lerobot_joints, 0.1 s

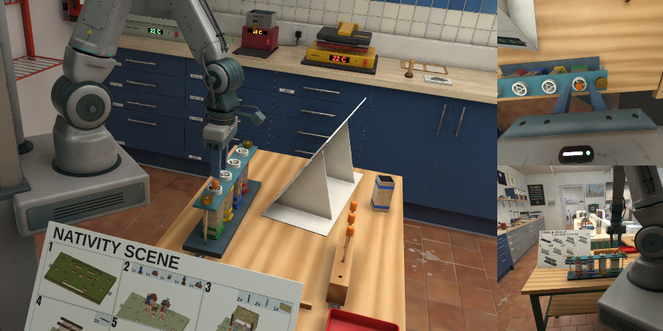R joints -2 15 -52 135 21 36 -15, 296 -237 203, 1 0 -100, -77 -63 0, 34. Torso joints 576. Base. Camera -248 -1070 714, 54 71 -45, 82 -57 8
{"j1.pos": -1.6, "j2.pos": 15.4, "j3.pos": -51.6, "j4.pos": 135.5, "j5.pos": 21.1, "j6.pos": 36.2, "j7.pos": -15.4, "grip.pos": 31, "t1.pos": 575.7, "forward.pos": 0.0, "left.pos": 0.0, "turn_left.pos": 0.0}

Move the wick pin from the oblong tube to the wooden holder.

{"j1.pos": -2.8, "j2.pos": 14.4, "j3.pos": -52.2, "j4.pos": 136.5, "j5.pos": 19.8, "j6.pos": 36.0, "j7.pos": -14.0, "grip.pos": 31, "t1.pos": 575.6, "forward.pos": -0.2, "left.pos": 0.0, "turn_left.pos": 0.0}
